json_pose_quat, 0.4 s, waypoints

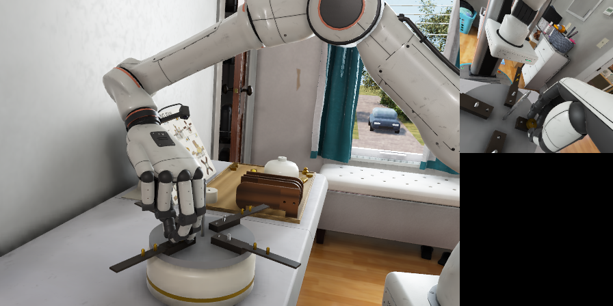R 558 -97 126, -5 7 -100, -69 72 8, 11, tips 18 49 176, 35 84 179, 8 79 175, -15 61 79, -31 59 72. Base. Camera 408 570 432, 9 -97 -23, -99 -10 5
{"arm": {"position": [0.558, -0.097, 0.126], "rotation": [0.009, 0.372, -0.927, -0.040], "gripper": 0.011, "thumb": [0.018, 0.049, 0.176], "index": [0.035, 0.084, 0.179], "middle": [0.008, 0.079, 0.175], "ring": [-0.015, 0.061, 0.079], "little": [-0.031, 0.059, 0.072]}, "base": [0.000, 0.000, 0.000]}

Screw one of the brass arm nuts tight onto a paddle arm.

{"arm": {"position": [0.557, -0.099, 0.126], "rotation": [0.013, 0.368, -0.929, -0.039], "gripper": 0.010, "thumb": [0.018, 0.048, 0.176], "index": [0.035, 0.086, 0.179], "middle": [0.008, 0.080, 0.175], "little": [-0.030, 0.059, 0.073]}}
